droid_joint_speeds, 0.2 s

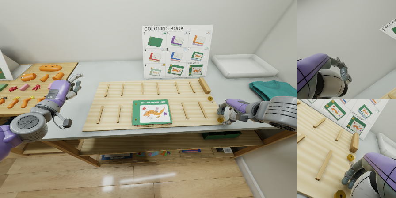R joints 81 94 -78 132 37 -50 70, 407 -352 43, 0 0 -100, 99 -16 0, 35, tips 15 22 124, 24 72 125, 7 72 125, -10 40 66. L joints 59 79 -60 120 -44 -40 117, 553 293 114, 75 -8 -66, -66 7 -75, 0, tips 33 -78 95, 29 -110 121, 5 -40 64, -10 -38 59. Torso joints 384. Base. Head -3 49. Camera 178 -5 459, 65 -4 -76, -6 -100 0

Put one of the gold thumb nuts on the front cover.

[-0.08, -0.06, -0.06, -0.07, -0.16, 0.06, 0.10, 0.64, 0.000, 0.000, 0.000, 0.000, 0.000, 0.000, 0.000, 0.000, 0.000, 0.000, 0.000, 0.000, 0.00, 0.00, 0.00, 0.00, 0.00, 0.00, 0.00, 1.00, 0.000, 0.000, 0.000, 0.000, 0.000, 0.000, 0.000, 0.000, 0.000, 0.000, 0.000, 0.000, 0.000, 0.000, 0.000, 0.00, 0.00, 0.00]
